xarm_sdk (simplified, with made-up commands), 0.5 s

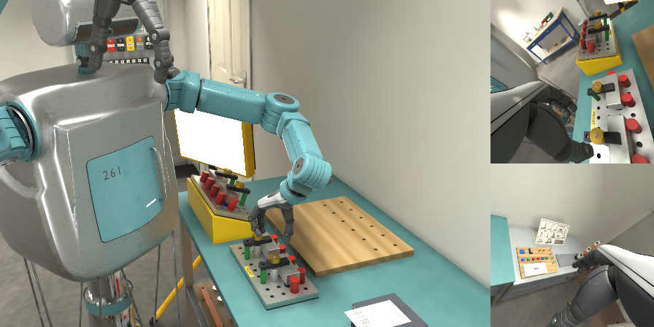R 453 -281 660, 0 0 -100, 100 0 0, 96, tips 15 -12 123, 21 106 124, 4 106 125. L 362 229 154, 0 -1 -100, 100 -3 0, 59, tips 15 -10 124, 24 -84 125, 6 -84 125. Base. Camera 896 -704 767, -51 78 -37, 84 54 -2
right.set_servo_cartesian([452.7, -280.7, 660.4, -180.0, -0.1, 90.0])
right.set_gripper_position(850)
right.move_thumb(15.0, -12.0, 123.1)
right.move_index(21.2, 105.6, 124.3)
right.move_middle(4.0, 106.3, 125.3)
left.set_servo_cartesian([362.0, 229.2, 153.5, 180.0, 0.6, 88.3])
left.set_gripper_position(524)
left.move_thumb(15.2, -9.7, 124.4)
left.move_index(23.8, -84.1, 125.3)
left.move_middle(6.4, -83.7, 124.9)
base.move(0.0, 0.0, 0.0)

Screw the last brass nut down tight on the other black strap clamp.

right.set_servo_cartesian([452.3, -280.4, 660.6, -180.0, -0.1, 90.0])
left.set_servo_cartesian([312.1, 286.0, 224.3, 179.9, -0.1, 90.0])
left.set_gripper_position(534)
left.move_thumb(15.6, -9.6, 124.4)
left.move_index(23.9, -84.7, 125.2)
left.move_middle(6.5, -84.5, 124.9)
base.move(0.1, 0.0, 0.0)
